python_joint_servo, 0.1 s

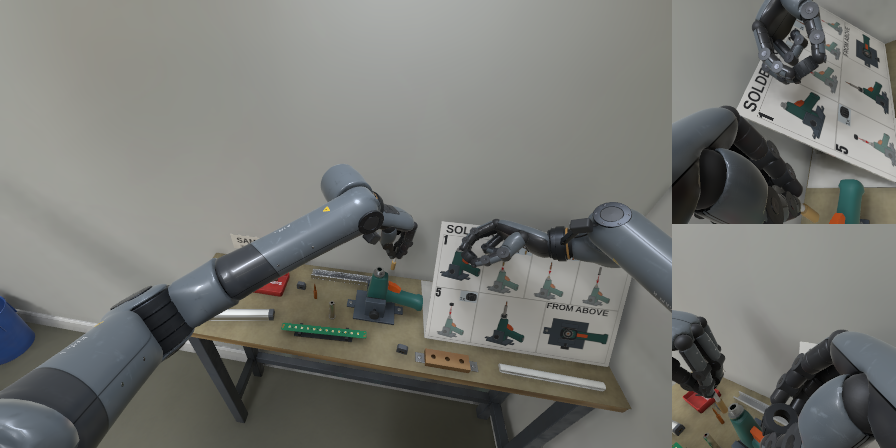R joints 38 59 -31 85 119 -56 6, 623 -185 264, -30 76 -58, 93 36 0, 23, tips 17 28 124, 25 67 125, 6 66 124, -14 43 56. L joints 49 29 -42 95 55 -66 2, 622 -28 244, 5 -6 -100, -56 82 -8, 0, tips 16 -41 123, 24 -53 125, 6 -50 125, -13 -41 62. Torso joints 703. Base. Camera 134 15 709, 76 14 -63, 18 -98 0
right.servo_j([0.667, 1.037, -0.548, 1.480, 2.083, -0.978, 0.099])
right.gripper.move(0.023)
right.move_thumb(0.017, 0.028, 0.124)
right.move_index(0.025, 0.067, 0.125)
right.move_middle(0.006, 0.066, 0.124)
right.move_ring(-0.014, 0.043, 0.056)
left.servo_j([0.856, 0.507, -0.740, 1.666, 0.961, -1.154, 0.028])
left.gripper.move(0.000)
left.move_thumb(0.016, -0.041, 0.123)
left.move_index(0.024, -0.053, 0.125)
left.move_middle(0.006, -0.050, 0.125)
left.move_ring(-0.013, -0.041, 0.062)
torso.move(0.703)
base.move(0.000, 0.000, 0.000)

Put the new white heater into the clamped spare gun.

right.gripper.move(0.008)
right.move_thumb(0.017, 0.042, 0.120)
right.move_index(0.025, 0.059, 0.122)
right.move_middle(0.006, 0.059, 0.121)
right.move_ring(-0.013, 0.043, 0.056)
left.servo_j([0.854, 0.535, -0.712, 1.622, 0.998, -1.141, -0.026])
left.move_thumb(0.017, -0.044, 0.122)
left.move_index(0.024, -0.050, 0.124)
left.move_middle(0.006, -0.048, 0.124)
